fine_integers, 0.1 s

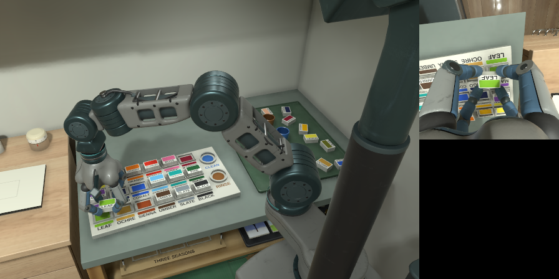R 439 422 68, 0 -1 -100, 83 56 -1, 42, tips 0 -30 157, 31 0 157, 0 31 157, -31 0 157. Base. Camera -250 427 774, 72 -31 -62, -39 -92 0
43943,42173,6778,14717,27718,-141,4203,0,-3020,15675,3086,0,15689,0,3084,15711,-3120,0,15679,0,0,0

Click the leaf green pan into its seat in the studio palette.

43974,44186,6561,12516,28832,33,2709,0,-1913,15293,1376,0,15019,0,1269,15000,-1372,0,14972,-2,0,1
